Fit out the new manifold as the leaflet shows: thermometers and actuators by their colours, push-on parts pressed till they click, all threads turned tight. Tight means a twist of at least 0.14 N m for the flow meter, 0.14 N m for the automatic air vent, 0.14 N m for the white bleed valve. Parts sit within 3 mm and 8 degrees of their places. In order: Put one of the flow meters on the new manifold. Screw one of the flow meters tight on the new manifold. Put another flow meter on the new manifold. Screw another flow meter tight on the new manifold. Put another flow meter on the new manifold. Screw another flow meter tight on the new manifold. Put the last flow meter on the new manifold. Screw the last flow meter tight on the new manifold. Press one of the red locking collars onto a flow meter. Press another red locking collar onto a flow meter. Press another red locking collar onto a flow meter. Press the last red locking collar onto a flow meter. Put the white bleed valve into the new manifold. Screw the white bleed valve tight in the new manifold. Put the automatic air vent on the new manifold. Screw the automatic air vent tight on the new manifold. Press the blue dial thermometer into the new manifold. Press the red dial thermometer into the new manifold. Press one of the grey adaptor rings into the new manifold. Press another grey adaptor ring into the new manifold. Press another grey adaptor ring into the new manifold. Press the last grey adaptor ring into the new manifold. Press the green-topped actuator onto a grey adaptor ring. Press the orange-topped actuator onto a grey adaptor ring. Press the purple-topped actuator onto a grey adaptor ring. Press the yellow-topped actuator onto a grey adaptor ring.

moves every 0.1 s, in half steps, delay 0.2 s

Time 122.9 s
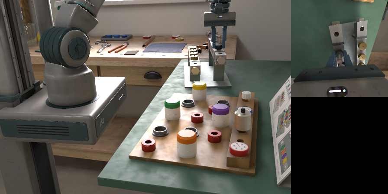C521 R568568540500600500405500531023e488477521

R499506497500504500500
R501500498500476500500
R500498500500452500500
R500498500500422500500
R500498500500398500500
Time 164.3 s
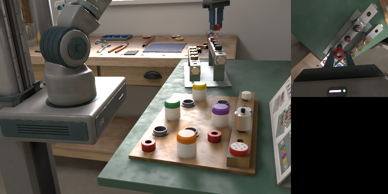C521 R570556565501600500423500436032e492483525

R498540499
R500540500
R500540500
R500532500
R498524499
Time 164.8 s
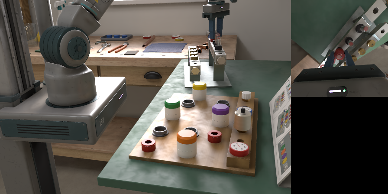C521 R570566564500600500423500436032e494485526

R500522500
R501528498
R501532498
R501534498
hold
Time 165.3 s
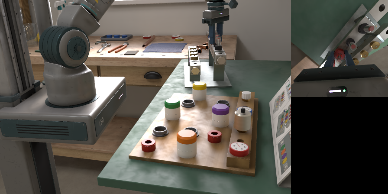C521 R570569564502600500423501436032e494486527

hold
R499522497
R499514497
R499504497
R499496497
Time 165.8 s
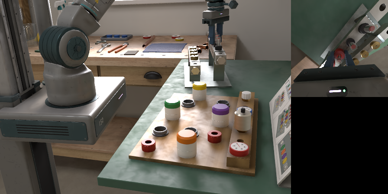C521 R570569565501600500423501436032e494486526

R499494497
hold
hold
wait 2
R499494497499500502513
hold
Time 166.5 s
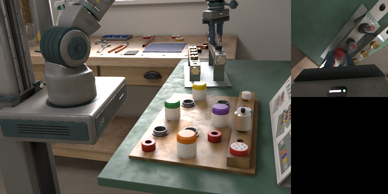C521 R570569565501600500423501437032e494485526

hold
R500500500
hold
hold
hold
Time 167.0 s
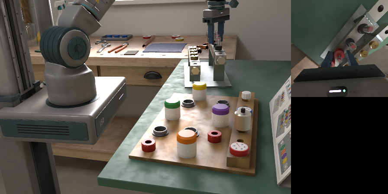C521 R570568564500600500423500437045e494486526

R500484500
R500464500
R498442495
R494434483
R489444446500496500500
R481464406500492500500
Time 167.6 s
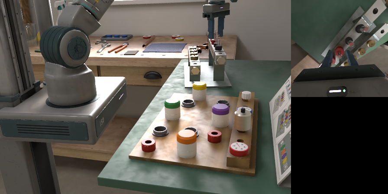C521 R570560564500600500423500437045e492482524

R475482378500492500500e459436445
R470494370500490500500
R470504370499490502500
R472510366497490501500
R472514364498490499500
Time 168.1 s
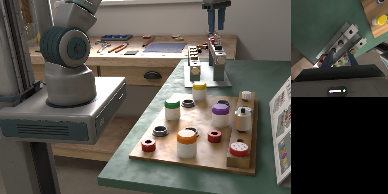C521 R564553537501600500427500431045e483467509

R471516368500490500500
R471518368500490500500
R473520369499490502500
R473522369497492501500
R473524369498492499500
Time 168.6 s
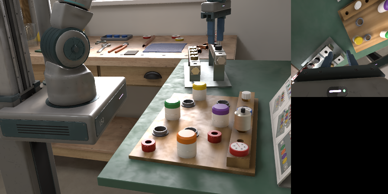C521 R557557502501600500434500425045e478459493

R473528369500490500500
R473530369500490500500
R472532370500490500500
R473534373498490499500e519506469
R473538373498492499500
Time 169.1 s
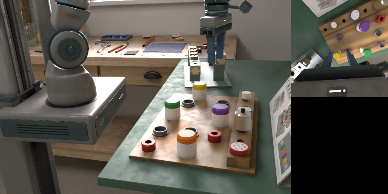C521 R550564468500600500440500420045e478457482

R475544374499492502500
R475548374500490500500
R475554378500490500500
R476562392498492499500
R481566408498494499500
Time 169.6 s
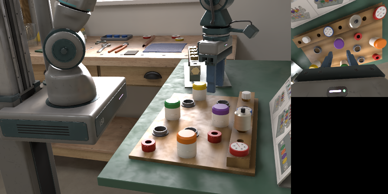C521 R543575435500600500448500415045e487461471

R488558439
R493544469500498500500
R499522493
R501508498
hold
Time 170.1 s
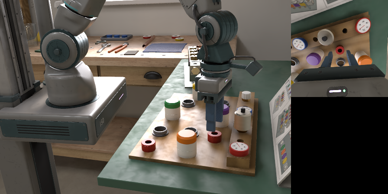C521 R539590419500600500451500413045e496467461

hold
hold
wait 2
R499514502
R499526502
R500534500
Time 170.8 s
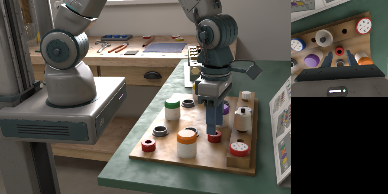C521 R540590418500600500451500413045e497468461

R501530498
R500518500
hold
hold
hold
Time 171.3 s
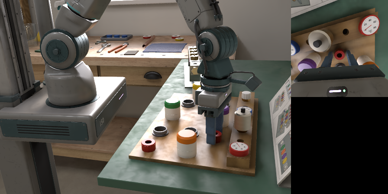C521 R540597419500600500451500413045e500470460

R500500500498500499460
R500500500498500499460
R500500500500500500467
hold
R500492500
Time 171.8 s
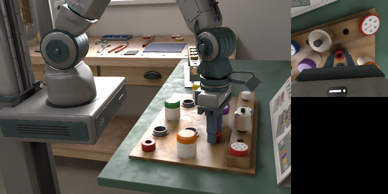C521 R540597419500600499451499413033e500470460

R499476502
R502452512
R505426530500502500500
R512414556500504500500
R516416584500508500500
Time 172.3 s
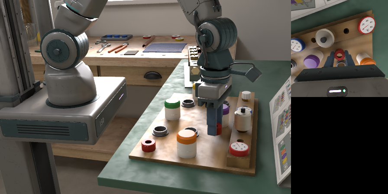C521 R540587421500600499451500413033e495466464

R522428601499508502500e450470562
R525438611499508502500e455478558
R527448616502510501500
R526452618502510501500
R525458620500510500500
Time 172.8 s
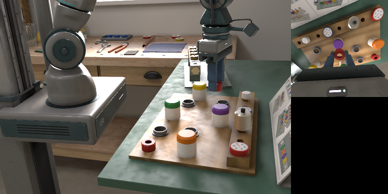C521 R546569447500600499444499417033e481458478

R526462623500510500500
R528466623502510501500
R528468623503510499500
R528472623501510498500
R528474625500510500500
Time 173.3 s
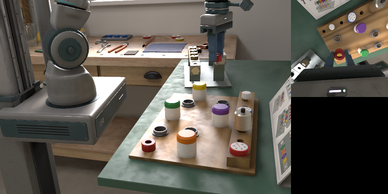C521 R553559479500600499437499422033e476457487

R528478625500510500500e512516552
R528480625502510501500
R528482625502510501500
R529484626500510500500
R529488628501510498500
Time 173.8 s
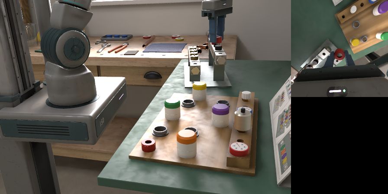C521 R560553511500600499430499428033e479461499

R529490628501510498500
R527496621500510500500
R526502614502508501500
R519510592503506499500
R513514559501504498500
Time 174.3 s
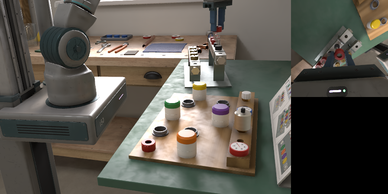C521 R567552544500600499424499435033e487472514

R506514528
R503508510500502500500
hold
hold
hold
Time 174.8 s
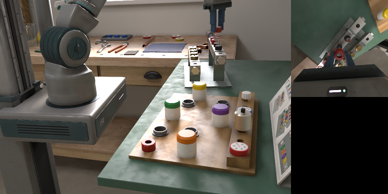C521 R568554552500600499423500437033e489476519

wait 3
R501510498
R503522499502500501500
R503534499
R502538501
R498540499e503510514
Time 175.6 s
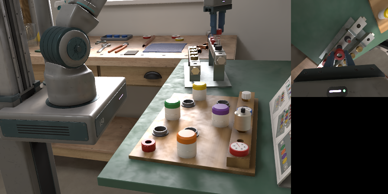C521 R569558552500600500423500437033e490477519

R500540500
R500538500
R500532500
R501526498
R501524498
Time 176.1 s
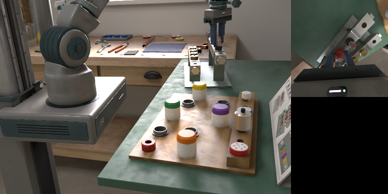C521 R569568552500600500423500437033e492480522

R501528498
R500534500
R500536500
hold
hold
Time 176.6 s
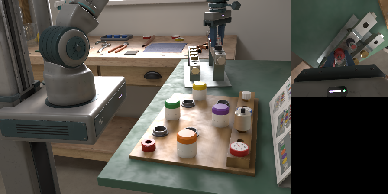C521 R569569552501600500423501437033e492480522

R500524500
R500516500
R500506500
R500498500
R501496498
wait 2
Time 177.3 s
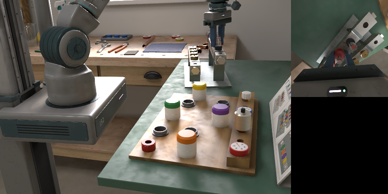C521 R569569552501600500423500437033e491480521

hold
hold
R501496498499500502512
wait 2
R498500499
hold
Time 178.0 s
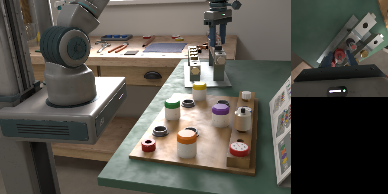C521 R569568552500600500423500437045e492480521

hold
R500482500
R498462499
R496436494
R488424480500498500500
R473438444500496500500
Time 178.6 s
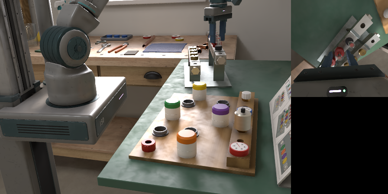C521 R569561551500600500423500437045e490477520

R453464408500492500500
R441488384500490500500
R437504378498490499500
R439516377498492499500
R439520377500492500500
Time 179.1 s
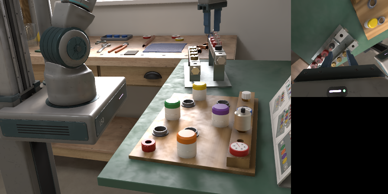C521 R557553529500600500427500432045e478462505

R439524377499490502500
R439526379499490502500
R438530380500490500500
R439532379500492500500
R439534379497492501500
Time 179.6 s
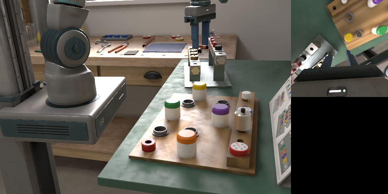C521 R541559497501600500433501426045e467454487

R442534380497490501500
R442536382500490500500
R440538379500492500500
R440538381498492499500
R442540382497490501500
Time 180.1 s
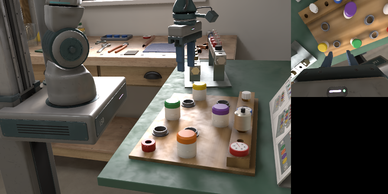C521 R526569465501600500439501421045e461451476

R442542382499490502500e522506487
R442544380499492502500e538510485
R442544382498492499500e546512475
R442544382498490499500
R445546390498490499500
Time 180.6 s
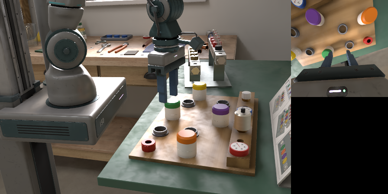C521 R510580435500600500446500416045e467453471

R452544399500492500500
R465536426499494502500
R477528454
R490514481498498499500
R496504494
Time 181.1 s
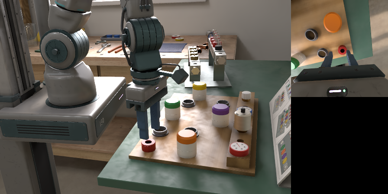C521 R499590413500600500451500413045e479458458

hold
hold
hold
hold
hold
R502514501
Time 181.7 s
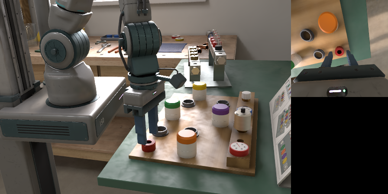C521 R499590412500600500451500413045e479458457

R502528501
R500534500
R500528500
R500516500
R500506500
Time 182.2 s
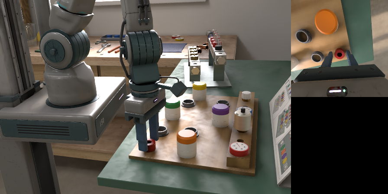C521 R499596412500600500451500413045e484461453

hold
hold
R500500500500500500460
R500500500500500500460
R500500500500500500461
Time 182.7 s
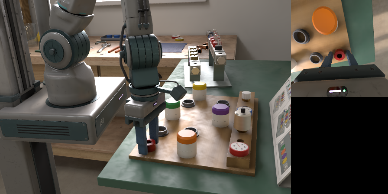C521 R499597412500600500451500413039e484461453

hold
R501498503
R505488509
R511476522
R525462546500504500500
R539454574500506500500
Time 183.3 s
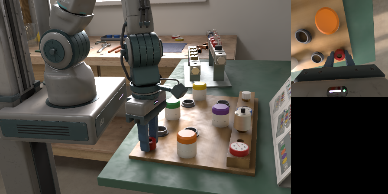C521 R500595414500600500451500413033e483460456

R551450594500508500500
R555452604500508500500
R558454607502510501500
R558454609502510501500
R558456609500510500500e465490540
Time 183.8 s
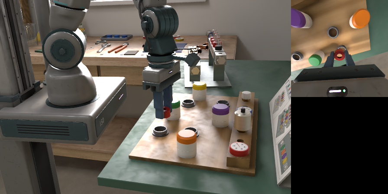C521 R513582437500600499445500416033e471454472

R558458609500510500500e475494535
R561460611502510501500e486498531
R561460611502510501500e493502529
R560462610501510498500e500504532
R560464610501508498500e507506537
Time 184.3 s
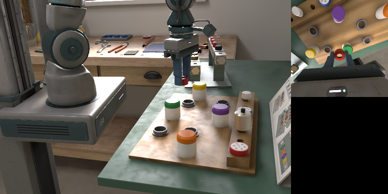C521 R528571466500600499438499422033e465453481

R560464610502508501500
R560464610502510501500
R559466612500510500500
R559468612501510498500
R561470611501510498500
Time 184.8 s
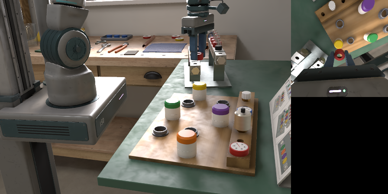C521 R543562495500600499432499427033e469456492

R561470611502510501500
R561472611502508501500e537536564
R561476611501508498500
R557482607501508498500
R551488594500508500500
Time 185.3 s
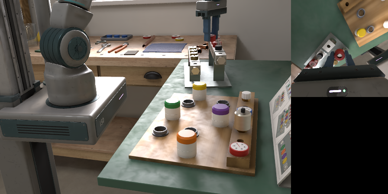C521 R559554524500600499426499433033e478464508

R538500567502506501500
R525508540
R510506517501502498500
hold
hold
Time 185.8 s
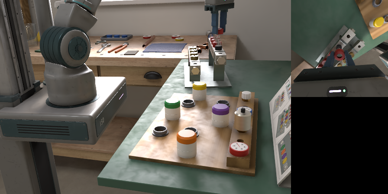C521 R568554540500600499423499436033e486473517

hold
hold
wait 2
R501512498
R501524498
R499534497
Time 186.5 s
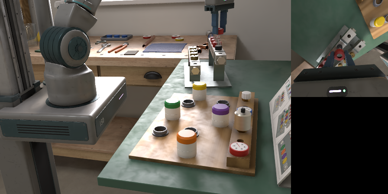C521 R568555540500600499423500437033e486473517

R498538499
R500540500
R500542500
R500536500
R500530500
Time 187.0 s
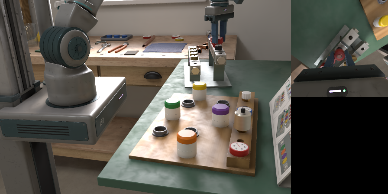C521 R568565539500600499423500437033e488475518

R500526500
R500524500
R500524500
R500530500
R500532500
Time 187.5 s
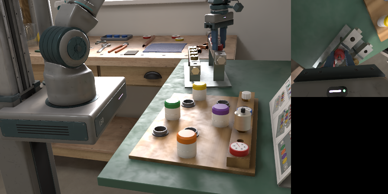C521 R568569539501600499423500437033e489476519

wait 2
R500524500
R500514500
R500506500
R500498500
R500496500
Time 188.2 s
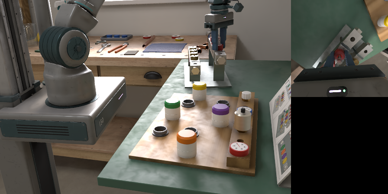C521 R568569539501600499423500436033e489476519

hold
hold
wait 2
R500496500501500503512
hold
hold
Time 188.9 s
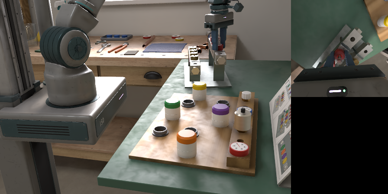C521 R568569539501600500423500436044e489476519

hold
hold
hold
R499484497
R499466497
R500442496
